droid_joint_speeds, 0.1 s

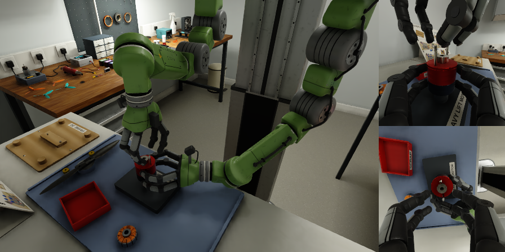R joints -9 -19 71 61 121 147 -44, 472 -133 163, 0 0 -100, -100 10 0, 42, tips 19 -30 146, 18 29 147, -18 29 146, -18 -29 146. L joints -27 1 -9 78 130 -44 -24, 466 -147 86, 51 -86 0, -86 -51 0, 49, tips 18 32 146, 18 -33 146, -18 -34 146, -18 33 146. Torso joints 831. Base. Camera 784 212 549, -69 -46 -56, -56 83 0

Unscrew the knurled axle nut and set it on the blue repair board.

[0.00, 0.03, -0.18, 0.08, 0.11, -0.14, 0.15, 0.73, 0.000, 0.015, 0.000, 0.000, -0.018, 0.000, 0.000, -0.018, 0.000, 0.000, 0.014, 0.000, 0.00, 0.00, 0.00, 0.00, 0.00, 0.00, 0.00, 0.73, 0.000, 0.000, 0.000, 0.000, 0.000, 0.000, 0.000, 0.000, 0.000, 0.000, 0.000, 0.000, 0.000, 0.000, 0.000, 0.00]
